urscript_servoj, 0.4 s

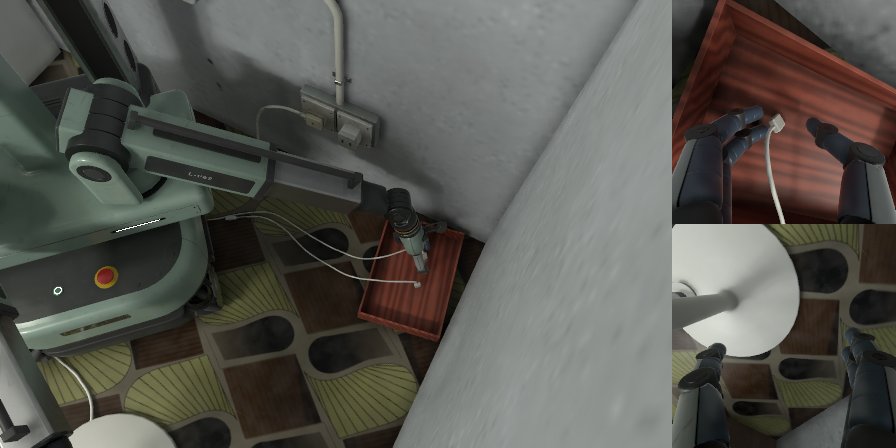R joints -19 83 196 0 -83 -71, 627 32 193, 0 0 -100, 0 100 0, 126, tips 0 -75 146, 12 74 147, -12 74 147. L joints 71 64 170 11 -44 89, 282 743 31, 24 29 -93, 95 -27 16, 44, tips 0 33 145, 12 -31 146, -12 -25 146. Torso joints 5. Camera 679 419 1277, -40 10 -91, 29 96 -2
servoj([-0.3360, 1.4446, 0.196, -0.0006, -1.4449, -1.2344]) # right
rq_move(0) # right
set_thumb([0.000, -0.075, 0.146]) # right
set_index([0.012, 0.074, 0.147]) # right
set_middle([-0.012, 0.074, 0.147]) # right
servoj([1.2363, 1.1211, 0.170, 0.1851, -0.7659, 1.5482]) # left
rq_move(166) # left
set_thumb([0.000, 0.033, 0.145]) # left
set_index([0.012, -0.031, 0.146]) # left
set_middle([-0.012, -0.025, 0.146]) # left
set_torso([0.005])

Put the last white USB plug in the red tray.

servoj([1.2364, 1.1362, 0.166, 0.1827, -0.7810, 1.5518]) # left
rq_move(142) # left
set_thumb([0.000, 0.037, 0.145]) # left
set_index([0.012, -0.036, 0.146]) # left
set_middle([-0.012, -0.036, 0.146]) # left
